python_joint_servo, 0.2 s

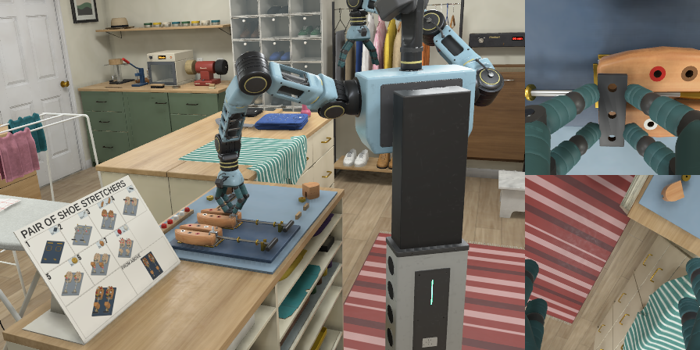R joints 134 -13 -120 36 147 -105 -45, 468 62 1375, 0 0 -100, 0 100 0, 112, tips 19 -66 131, 19 66 131, -19 66 131, -19 -66 131. L joints 40 127 -94 116 -79 39 44, 139 572 967, 0 -1 -100, 48 88 -1, 17, tips 19 16 131, 19 -17 131, -19 -17 131, -19 16 131. Torso joints 828. Base. Camera -1503 590 1605, 95 -7 -31, -9 -99 -5
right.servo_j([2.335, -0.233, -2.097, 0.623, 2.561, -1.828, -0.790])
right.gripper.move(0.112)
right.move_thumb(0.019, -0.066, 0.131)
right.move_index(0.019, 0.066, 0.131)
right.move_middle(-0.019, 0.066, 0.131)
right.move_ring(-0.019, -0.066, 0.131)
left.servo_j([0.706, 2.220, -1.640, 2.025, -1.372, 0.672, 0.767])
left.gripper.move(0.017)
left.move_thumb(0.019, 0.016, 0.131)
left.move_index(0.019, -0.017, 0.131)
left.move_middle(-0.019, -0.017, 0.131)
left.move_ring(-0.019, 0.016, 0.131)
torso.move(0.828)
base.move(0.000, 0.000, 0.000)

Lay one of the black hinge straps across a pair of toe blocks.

right.servo_j([2.337, -0.230, -2.097, 0.627, 2.561, -1.827, -0.789])
left.servo_j([0.699, 2.202, -1.650, 2.018, -1.386, 0.654, 0.782])
left.gripper.move(0.002)
left.move_thumb(0.019, 0.008, 0.128)
left.move_index(0.019, -0.003, 0.126)
left.move_middle(-0.019, -0.003, 0.126)
left.move_ring(-0.019, 0.004, 0.125)
